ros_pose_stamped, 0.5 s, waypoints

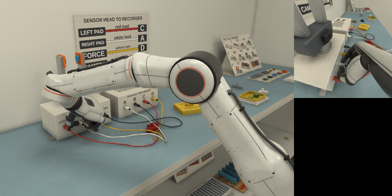R 788 -72 43, 52 -10 -85, -32 -94 -8, 8, tips 25 45 154, 26 86 156, 9 62 104, -14 57 90, -31 56 80. Base. Camera 81 531 488, 51 -79 -35, -84 -54 -1
pose: {position: {x: 0.7878, y: -0.0720, z: 0.0435}, orientation: {x: 0.946, y: -0.167, z: 0.278, w: 0.004}}
gripper: {position: 0.0078}
thumb: {thumb_x: 0.0248, thumb_y: 0.0449, thumb_z: 0.1539}
index: {index_x: 0.0255, index_y: 0.0863, index_z: 0.1564}
middle: {middle_x: 0.0092, middle_y: 0.0618, middle_z: 0.1036}
ring: {ring_x: -0.0141, ring_y: 0.0574, ring_z: 0.0904}
little: {little_x: -0.0306, little_y: 0.0559, little_z: 0.0800}
base: {forward: 0.0000, left: 0.0000, turn_left: 0.000}

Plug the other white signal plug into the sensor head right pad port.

pose: {position: {x: 0.7783, y: -0.0691, z: 0.0551}, orientation: {x: 0.946, y: -0.167, z: 0.278, w: 0.005}}
gripper: {position: 0.0067}
thumb: {thumb_x: 0.0249, thumb_y: 0.0452, thumb_z: 0.1552}
index: {index_x: 0.0248, index_y: 0.0853, index_z: 0.1564}
middle: {middle_x: 0.0092, middle_y: 0.0618, middle_z: 0.1055}
ring: {ring_x: -0.0140, ring_y: 0.0572, ring_z: 0.0938}
little: {little_x: -0.0303, little_y: 0.0555, little_z: 0.0839}
